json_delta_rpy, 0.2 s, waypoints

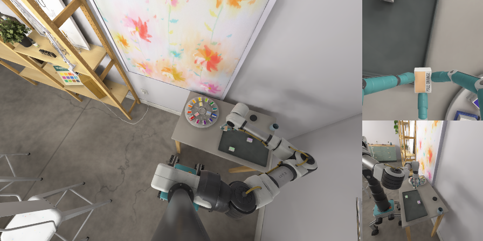R 476 -198 66, 0 0 -100, 37 93 0, 25, tips 0 -19 199, 17 10 200, -16 9 199. Base. Camera 36 8 1129, 34 12 -93, 31 -95 -1

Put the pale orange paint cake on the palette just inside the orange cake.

{"arm": {"position": {"x": 10.9, "y": 29.7, "z": -0.3}, "rotation": {"roll": 0.0, "pitch": 0.0, "yaw": -11.0}, "grip": 0.06, "thumb": {"thumb_x": 0.0, "thumb_y": 10.3, "thumb_z": -3.0}, "index": {"index_x": -13.8, "index_y": -9.1, "index_z": -5.0}, "middle": {"middle_x": 11.8, "middle_y": -6.3, "middle_z": -4.0}}}
